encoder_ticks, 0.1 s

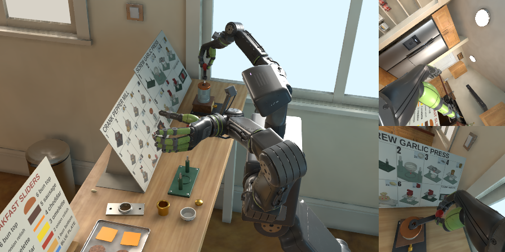R joints 108 95 -79 53 90 -77 -5, 328 -755 188, 14 22 -97, 83 -56 -1, 14, tips 15 32 124, 24 61 126, 6 60 125, -10 43 56, -22 42 51. L joints 9 146 53 140 -109 109 16, 320 251 536, 98 12 17, 13 -99 -9, 96, tips 15 12 123, 21 -106 124, 4 -106 125, -13 -107 122, -28 -104 102. Torso joints 394. Base. Camera 79 1352 1291, 13 -82 -56, -99 -15 1
3280,3132,1147,2654,3067,1167,1989,14,15,32,124,24,61,126,6,60,125,-10,43,56,-22,42,51,2150,3713,2645,3637,810,3289,2225,96,15,12,123,21,-106,124,4,-106,125,-13,-107,122,-28,-104,102,394,0,0,2048

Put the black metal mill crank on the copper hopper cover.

3274,3139,1139,2669,3077,1176,1995,0,18,49,119,22,51,123,6,54,123,-10,43,56,-21,42,51,2150,3713,2646,3637,810,3289,2225,96,15,12,123,21,-106,124,4,-106,125,-13,-107,122,-28,-104,102,394,0,0,2048
